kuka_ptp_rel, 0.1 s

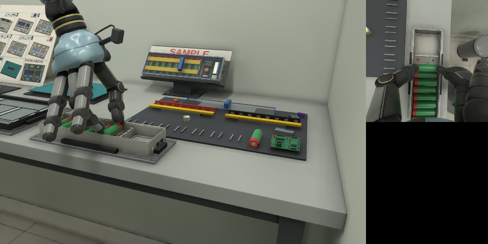R joints -69 39 -56 133 34 16 124, 562 92 56, 27 -30 -92, -69 -72 4, 42, tips 0 -32 175, 30 121 161, 0 33 178, -30 125 157. Torso joints 449. Base. Camera 467 -522 269, 37 86 -34, 92 -39 2

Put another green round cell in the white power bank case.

PTP_REL {A1 0.42, A2 -0.98, A3 -0.34, A4 -0.43, A5 -0.44, A6 1.41, A7 -0.49}
GRIP(46.8)
SET_thumb({thumb_x 0.0, thumb_y -1.0, thumb_z -0.3})
SET_index({index_x 0.0, index_y -2.6, index_z 1.3})
